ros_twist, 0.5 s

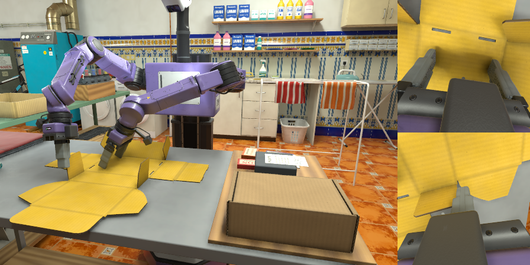R 670 -198 859, 25 14 -96, 97 -1 25, 0. L 510 -137 820, 0 -48 -88, -100 0 0, 94. Base. Camera 1299 374 1166, -94 -22 -27, -23 97 0

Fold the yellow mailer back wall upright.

right_twist: {linear: {x: -0.098, y: -0.001, z: 0.064}, angular: {x: 0.00, y: -0.44, z: 0.01}}
right_gripper: {position: 0.000}
left_twist: {linear: {x: 0.000, y: 0.000, z: 0.000}, angular: {x: 0.00, y: 0.00, z: 0.00}}
left_gripper: {position: 0.094}
cmd_vel: {linear: {x: 0.000, y: 0.000}, angular: {z: 0.000}}
